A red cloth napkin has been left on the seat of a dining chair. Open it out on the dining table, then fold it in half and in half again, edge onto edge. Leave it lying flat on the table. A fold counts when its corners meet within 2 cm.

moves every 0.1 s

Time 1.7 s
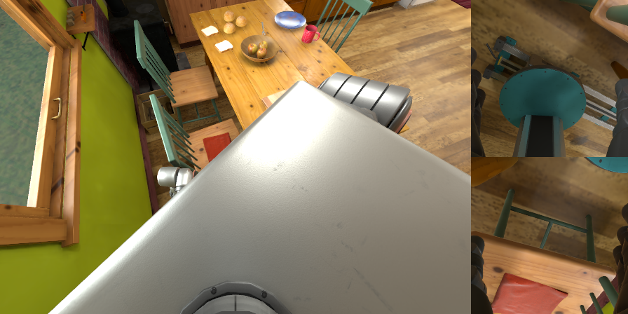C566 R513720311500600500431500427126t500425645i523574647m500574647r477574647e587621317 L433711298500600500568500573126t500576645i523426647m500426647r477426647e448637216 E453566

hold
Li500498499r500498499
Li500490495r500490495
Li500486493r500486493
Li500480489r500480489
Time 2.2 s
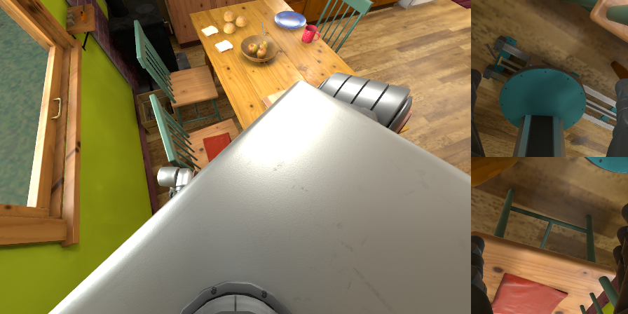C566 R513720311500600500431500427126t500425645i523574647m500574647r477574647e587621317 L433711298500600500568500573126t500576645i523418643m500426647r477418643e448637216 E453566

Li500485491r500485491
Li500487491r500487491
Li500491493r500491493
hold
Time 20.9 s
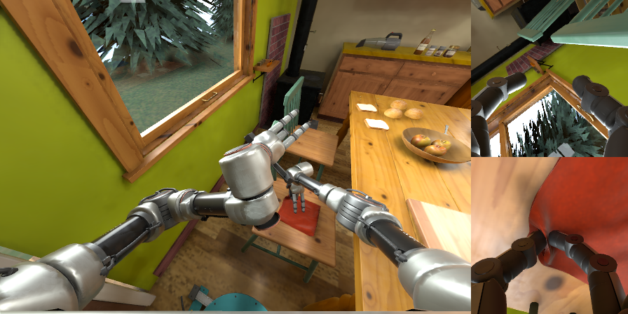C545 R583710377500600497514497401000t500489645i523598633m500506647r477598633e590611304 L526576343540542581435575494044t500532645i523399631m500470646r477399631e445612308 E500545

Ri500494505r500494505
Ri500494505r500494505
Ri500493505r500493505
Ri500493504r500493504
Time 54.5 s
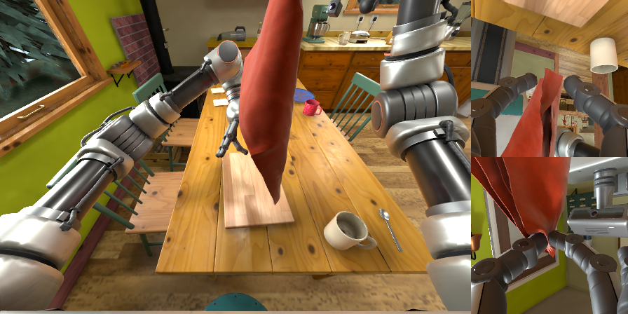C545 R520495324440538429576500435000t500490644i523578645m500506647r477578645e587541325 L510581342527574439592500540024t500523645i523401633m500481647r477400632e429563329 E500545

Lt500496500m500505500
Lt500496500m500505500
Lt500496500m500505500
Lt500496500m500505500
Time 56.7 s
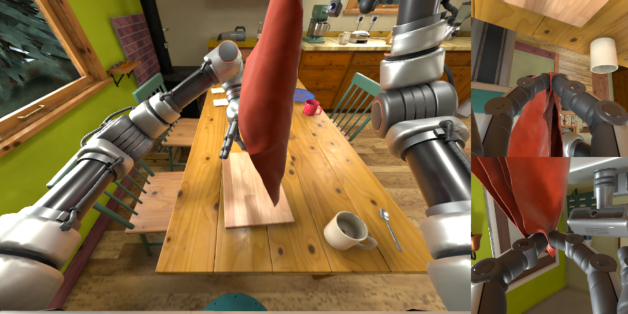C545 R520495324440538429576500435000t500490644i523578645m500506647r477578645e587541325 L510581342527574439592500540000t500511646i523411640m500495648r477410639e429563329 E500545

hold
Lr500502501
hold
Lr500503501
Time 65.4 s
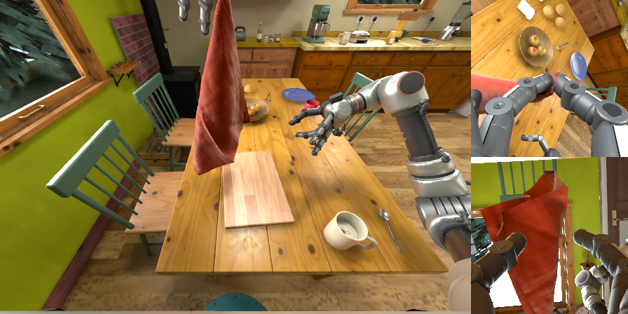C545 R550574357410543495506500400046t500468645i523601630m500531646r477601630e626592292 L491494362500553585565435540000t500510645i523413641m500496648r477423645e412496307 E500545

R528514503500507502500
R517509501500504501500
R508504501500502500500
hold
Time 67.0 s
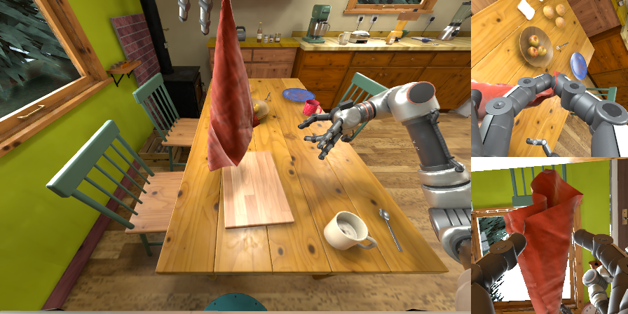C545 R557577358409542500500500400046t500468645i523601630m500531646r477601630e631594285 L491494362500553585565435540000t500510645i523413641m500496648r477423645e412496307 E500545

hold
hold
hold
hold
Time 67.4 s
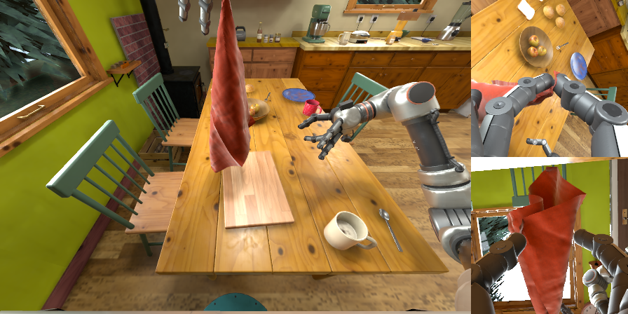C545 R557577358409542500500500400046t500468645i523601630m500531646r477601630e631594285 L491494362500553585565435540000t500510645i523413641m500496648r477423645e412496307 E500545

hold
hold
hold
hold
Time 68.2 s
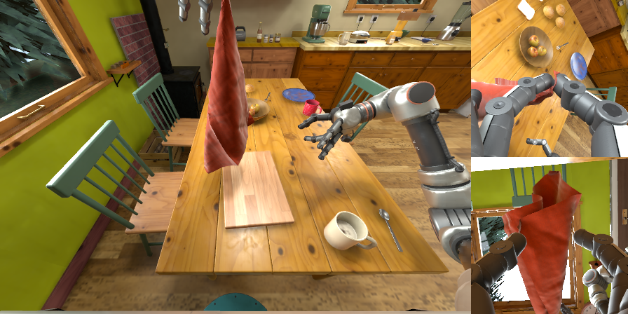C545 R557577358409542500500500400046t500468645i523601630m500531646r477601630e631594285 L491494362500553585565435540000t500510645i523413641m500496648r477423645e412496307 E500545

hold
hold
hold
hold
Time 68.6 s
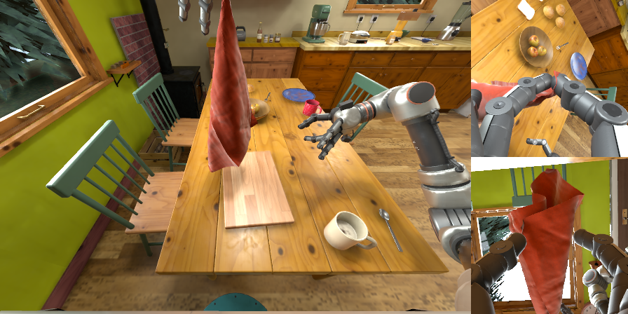C545 R557577358409542500500500400046t500468645i523601630m500531646r477601630e631594285 L491494362500553585565435540000t500510645i523413641m500496648r477423645e412496307 E500545

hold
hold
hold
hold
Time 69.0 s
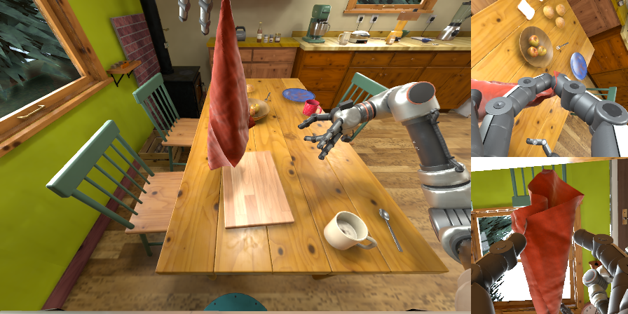C545 R557577358409542500500500400046t500468645i523601630m500531646r477601630e631594285 L491494362500553585565435540000t500510645i523413641m500496648r477423645e412496307 E500545

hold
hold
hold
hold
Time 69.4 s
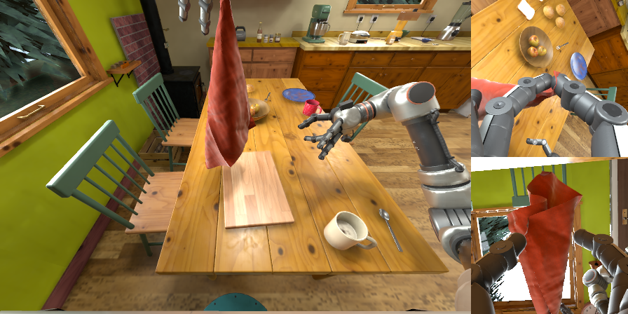C545 R557577358409542500500500400046t500468645i523601630m500531646r477601630e631594285 L491494362500553585565435540000t500510645i523413641m500496648r477423645e412496307 E500545

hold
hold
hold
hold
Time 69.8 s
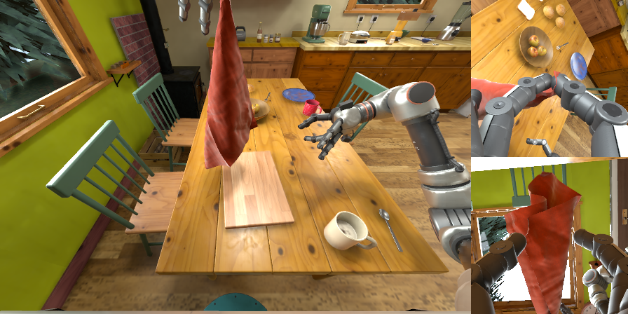C545 R557577358409542500500500400046t500468645i523601630m500531646r477601630e631594285 L491494362500553585565435540000t500510645i523413641m500496648r477423645e412496307 E500545

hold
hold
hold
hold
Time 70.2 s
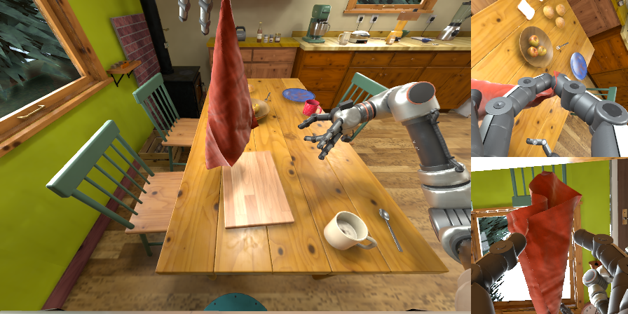C545 R557577358409542500500500400046t500468645i523601630m500531646r477601630e631594285 L491494362500553585565435540000t500510645i523413641m500496648r477423645e412496307 E500545

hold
R492500504500500498500t500505500m500495500
R483500508500500495500e493494514
R475501512500500493500 L499500500
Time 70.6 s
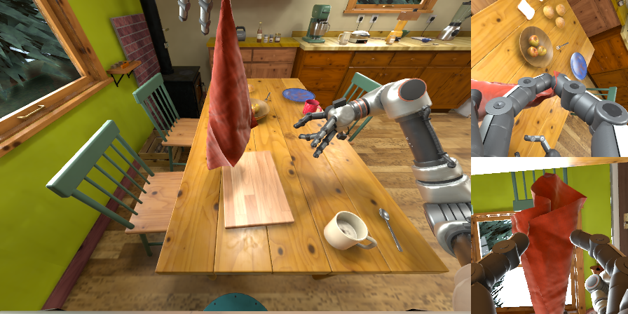C545 R552577360411546500500500400038t500471645i523601630m500527646r477601630e629592288 L491494362500553585565435540000t500510645i523413641m500496648r477423645e412496307 E500545

R471501514500500492500t500501500m500499500
R469501515500500491500t500507498i500499500m500489497r500499500
R469501515500500491500t500502500i500501499m500498500r500501499
R470501515500501491500t500506499i500501499m500492498r500501499
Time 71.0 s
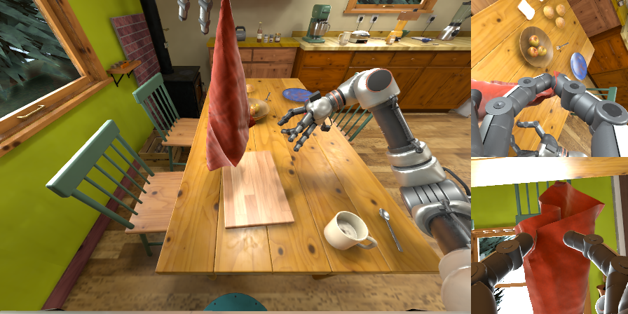C545 R539578367418558499500500400029t500475644i523599632m500522645r477599632e620589300 L491494362500553585565435540000t500510645i523413641m500496648r477423645e412496307 E500545

R472501514500501492500t500513496i500499500m500482494r500499500
R478500510500500494500t500499501i500504496m500503501r500504496
R486500506501500496500i500504496r500504496
R494500503501501498500i500503498r500503498
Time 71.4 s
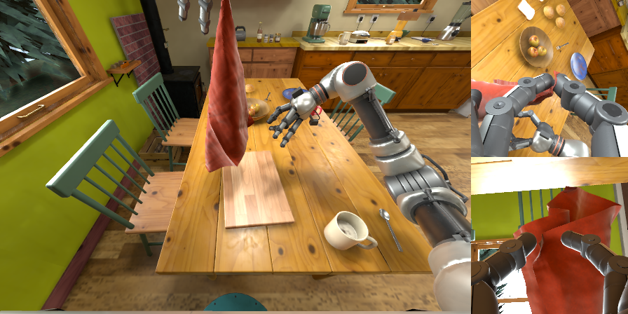C545 R531578371423564500500500400026t500477644i523598633m500521646r477598633e613586307 L491494362500553585565435540000t500510645i523413641m500496648r477423645e412496307 E500545

hold
R500500499500500500500i500504496r500504496
hold
Ri500503497r500503497
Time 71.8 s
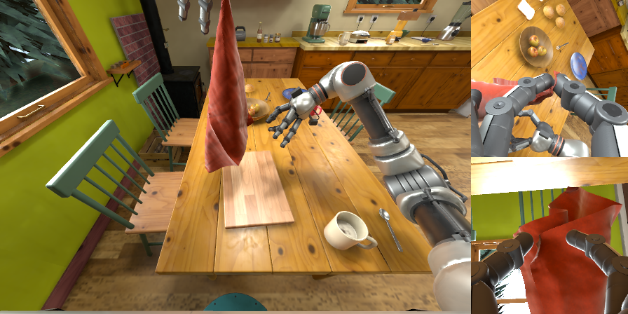C545 R530578371423564500500500400031t500475645i523601630m500524646r477601630e613586308 L491494362500553585565435540000t500510645i523413641m500496648r477423645e412496307 E500545

hold
hold
hold
hold
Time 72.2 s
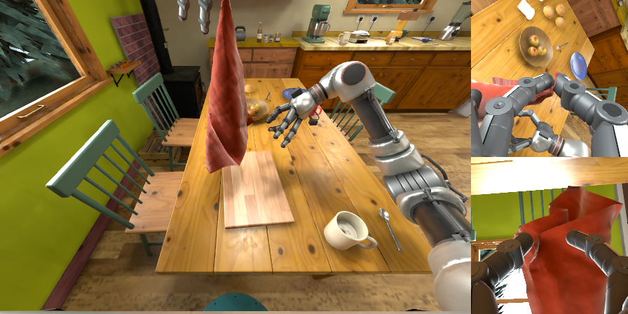C545 R530578371423564500500500400031t500475645i523602629m500524646r477602629e613586308 L491494362500553585565435540000t500510645i523413641m500496648r477423645e412496307 E500545

hold
hold
hold
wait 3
R496500504500497500500t500502500m500499500
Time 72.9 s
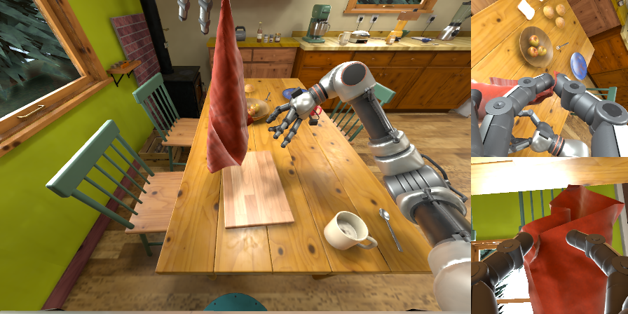C545 R530578371423564500500500400031t500475645i523602629m500524646r477602629e612586308 L491494362500553585565435540000t500510645i523413641m500496648r477423645e412496307 E500545

R490500509500492500500t500503499i500500501m500496499r500500501
R484500513500488500500t500509498i500496503m500488497r500496503
R481499515500487500500t500502500i500499500m500499500r500499500
R481499511500488500500t500498501i500501499r500501499
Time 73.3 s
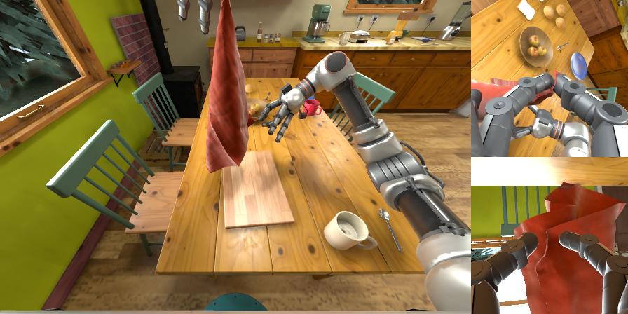C545 R525578376424564488516500401019t500480644i523598633m500517645r477598633e603582315 L491494362500553585565435540000t500510645i523413641m500496648r477423645e412496307 E500545

R483499506500491499500i500504496m500505502r500504496
R485499502
R485499499500499500500t500499500i500504496r500504496
R485500497i500502498r500502498
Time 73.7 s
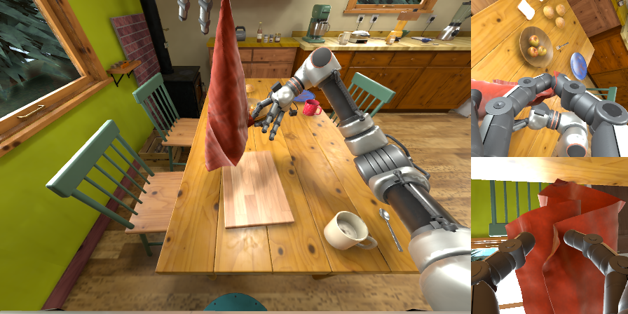C545 R516578377426564481524499403028t500477645i523598633m500522647r477598633e595579319 L491494362500553585565435540000t500510645i523413641m500496648r477423645e412496307 E500545

R487500497
R492500498
Ri500505496r500505496
hold
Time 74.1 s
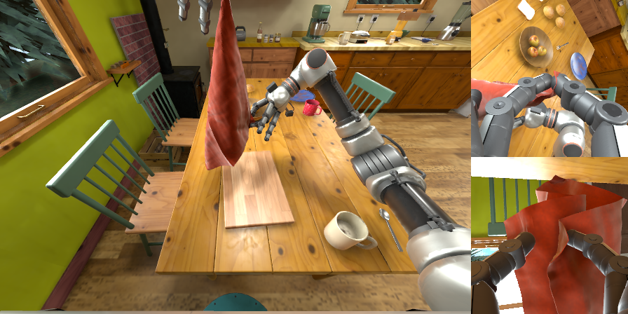C545 R514578376426564481524499403028t500477645i523599633m500522647r477599633e593579320 L491494362500553585565435540000t500510645i523413641m500496648r477423645e412496307 E500545

Rt500503500m500497500
Rt500505500m500495500
Rt500505500m500495500
Rt500505500m500495500
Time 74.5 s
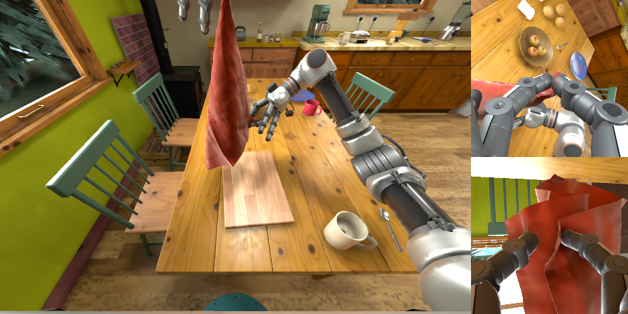C545 R514578376426564481524499403019t500481645i523601630m500517647r477601630e593579320 L491494362500553585565435540000t500510645i523413641m500496648r477423645e412496307 E500545

Rt500505500m500495500
Rt500505500m500495500
Rt500505500m500495500
Rt500505500m500495500
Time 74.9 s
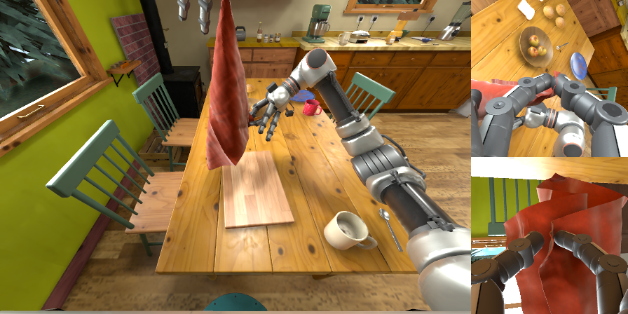C545 R514578376426564481524499403008t500486645i523601630m500512647r477601630e593579320 L491494362500553585565435540000t500510645i523413641m500496648r477423645e412496307 E500545

Rt500505500m500495500
Rt500505500m500495500
Rt500505500m500495500
Rt500505500m500495500
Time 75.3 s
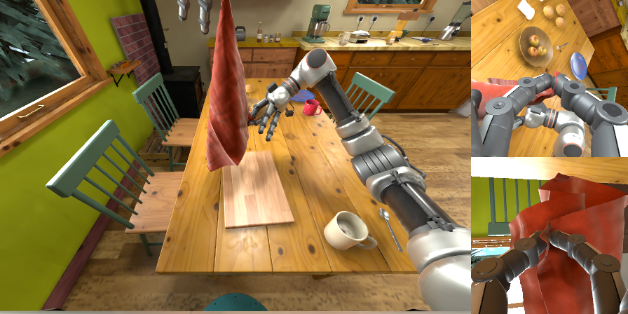C545 R514578376426564481524499403000t500491645i523601630m500507647r477601630e593579320 L491494362500553585565435540000t500510645i523413641m500496648r477423645e412496307 E500545

Rt500505500m500494500
Rt500506499m500493499
Rt500503499m500495498
Rt500514494i500499500m500480490r500499500
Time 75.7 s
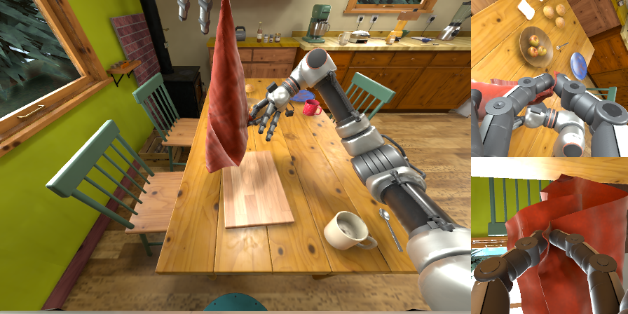C545 R514578376426564481524499403000t500491647i523601630m500507649r477601630e593579320 L491494362500553585565435540000t500510645i523413641m500496648r477423645e412496307 E500545

Rt500523487i500497503m500466478r500497503
Rt500530481i500494505m500458468r500494505
Ri500494505r500494505
Ri500493505r500493505
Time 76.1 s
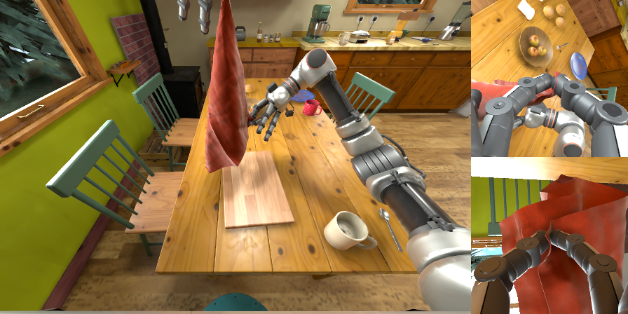C545 R514578376426564481524499403000t500492646i523595636m500507648r477595636e593579320 L491494362500553585565435540000t500510645i523413641m500496648r477423645e412496307 E500545

Ri500494504r500494504
Ri500496503r500496503
Ri500495503r500495503
hold
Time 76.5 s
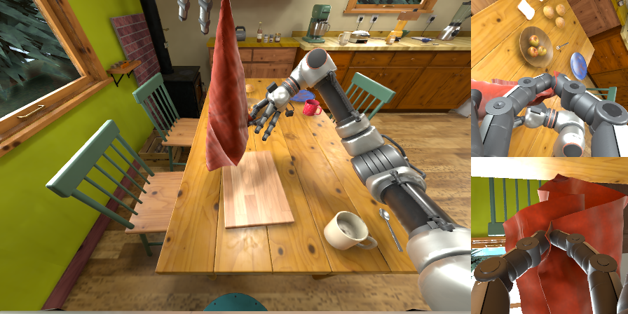C545 R514578376426564481524499403000t500492646i523588641m500507648r477588641e593579320 L491494362500553585565435540000t500510645i523413641m500496648r477423645e412496307 E500545

Ri500498501r500498501
Ri500497501r500497501
Ri500497502r500497502
Ri500496502r500496502
Ri500496502r500496502
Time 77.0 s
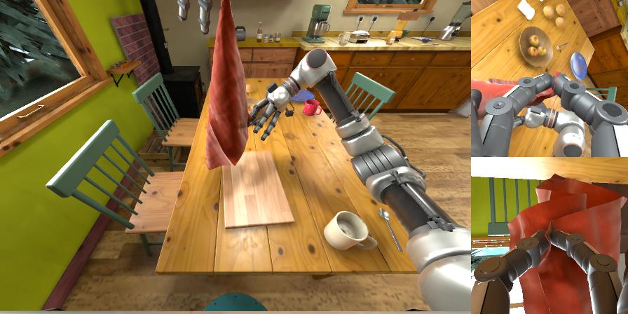C545 R514578376426564481524499403000t500492646i523583643m500507648r477583643e593579320 L491494362500553585565435540000t500510645i523413641m500496648r477423645e412496307 E500545

Ri500498501r500498501
Ri500498501r500498501
hold
hold
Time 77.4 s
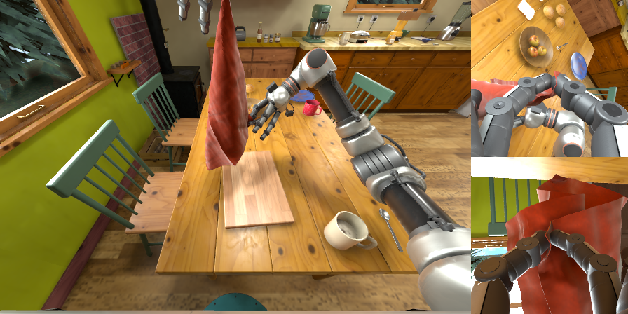C545 R514578376426564481524499403000t500492646i523581644m500507648r477581644e593579320 L491494362500553585565435540000t500510645i523413641m500496648r477423645e412496307 E500545

hold
Ri500499500r500499500
hold
Ri500499500r500499500
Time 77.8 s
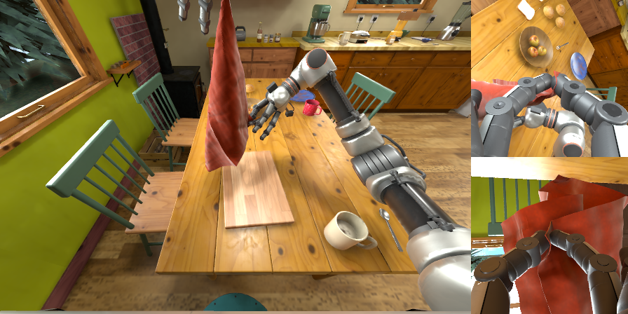C545 R514578376426564481524499403000t500492646i523579645m500507648r477579645e593579320 L491494362500553585565435540000t500510645i523413641m500496648r477423645e412496307 E500545

Ri500498501r500498501
hold
hold
hold
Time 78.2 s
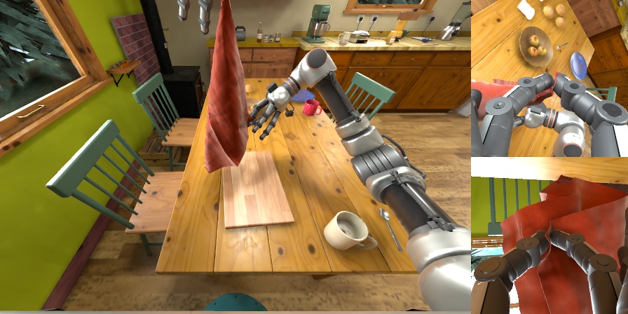C545 R514578376426564481524499403000t500492646i523578645m500507648r477578645e593579320 L491494362500553585565435540000t500510645i523413641m500496648r477423645e412496307 E500545

hold
hold
hold
hold
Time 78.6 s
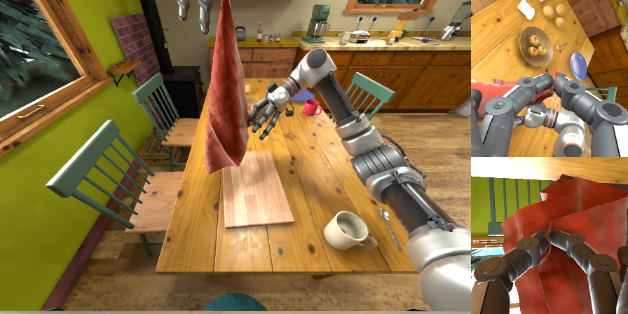C545 R514578376426564481524499403000t500492646i523577645m500507648r477577645e593579320 L491494362500553585565435540000t500510645i523413641m500496648r477423645e412496307 E500545

hold
hold
hold
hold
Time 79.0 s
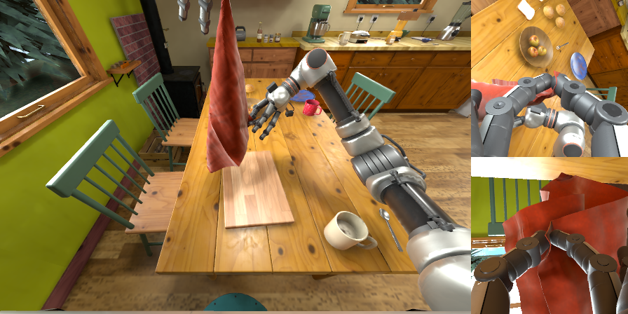C545 R514578376426564481524499403000t500492646i523577645m500507648r477577645e593579320 L491494362500553585565435540000t500510645i523413641m500496648r477423645e412496307 E500545

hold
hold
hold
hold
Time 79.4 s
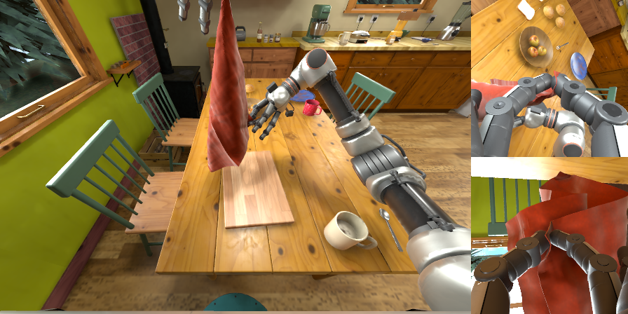C545 R514578376426564481524499403000t500492646i523577645m500507648r477577645e593579320 L491494362500553585565435540000t500510645i523413641m500496648r477423645e412496307 E500545

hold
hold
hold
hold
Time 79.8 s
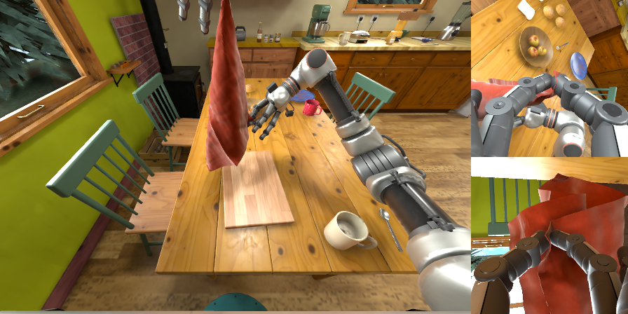C545 R514578376426564481524499403000t500492646i523577645m500507648r477577645e593579320 L491494362500553585565435540000t500510645i523413641m500496648r477423645e412496307 E500545

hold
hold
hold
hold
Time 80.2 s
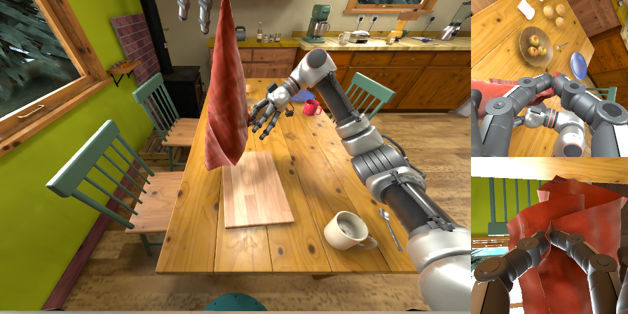C545 R514578376426564481524499403000t500492646i523577645m500507648r477577645e593579320 L491494362500553585565435540000t500510645i523413641m500496648r477423645e412496307 E500545

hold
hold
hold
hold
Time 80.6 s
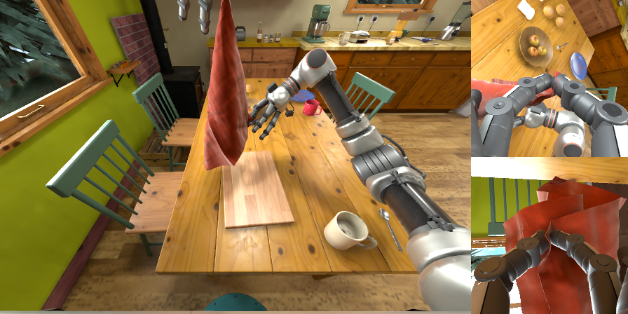C545 R514578376426564481524499403000t500492646i523577645m500507648r477577645e593579320 L491494362500553585565435540000t500510645i523413641m500496648r477423645e412496307 E500545

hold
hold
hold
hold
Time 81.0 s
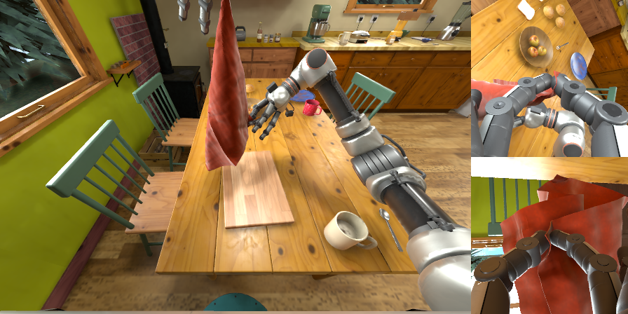C545 R514578376426564481524499403000t500492646i523577645m500507648r477577645e593579320 L491494362500553585565435540000t500510645i523413641m500496648r477423645e412496307 E500545

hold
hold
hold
R504496501504502498500 L495503504500499499500
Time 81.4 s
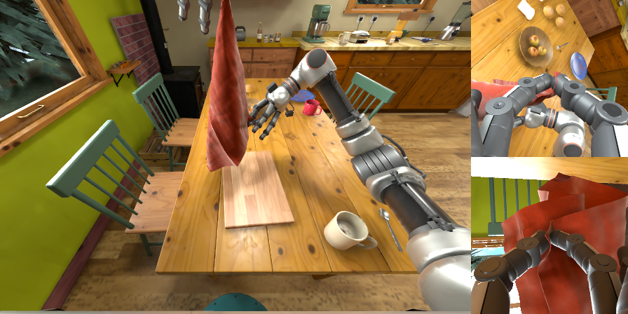C545 R514578376426565482524500403000t500492646i523577645m500507648r477577645e593579320 L491494363500553585564435540000t500510645i523413641m500496648r477423645e412496307 E500545

R508491503507504496500 L488506508499499498500
R513486505511507493500 L481509512498498496500e483508501
R517482507514509491500 L476512515498497495500e479510501
R519478508515510490500 L472515518498497495500
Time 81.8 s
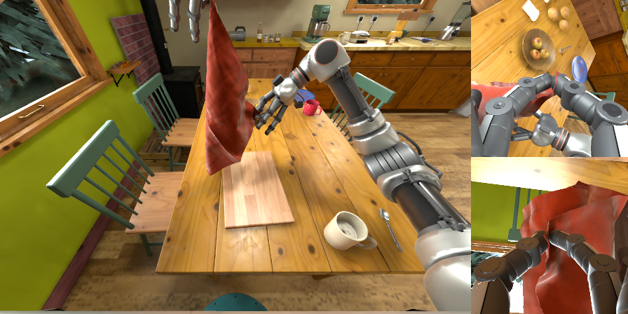C545 R520572379433574502514515402000t500492646i523577645m500507648r477577645e599576318 L482499368500555584559432544000t500510645i523413641m500496648r477423645e405500308 E500545

R520478508516511490500 L470517520497496495500
R519478508517511489500 L471519521497496495500
R518477508517511489500 L473520522497496495500
R517476509516510489500 L475521522497496494500
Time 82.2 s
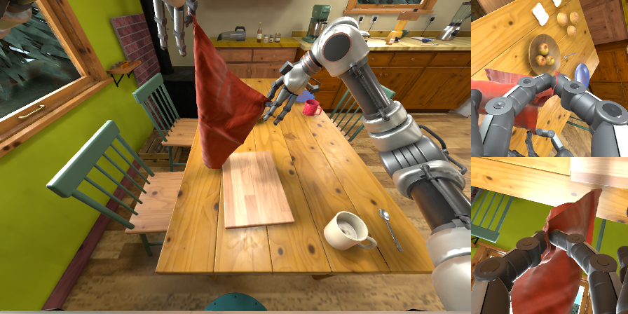C545 R529562383449580532502538408000t500493645i523577645m500507648r477577645e605570317 L470508378500559581550430551000t500510645i523413641m500496648r477423645e396508309 E500545

R516474510516510489500 L477523523497495494500
R515469512515511487500t500528483 L479524524497495494500
R516464515513511486500 L481526524496495494500
R514461516512511485500 L482526524496496494500
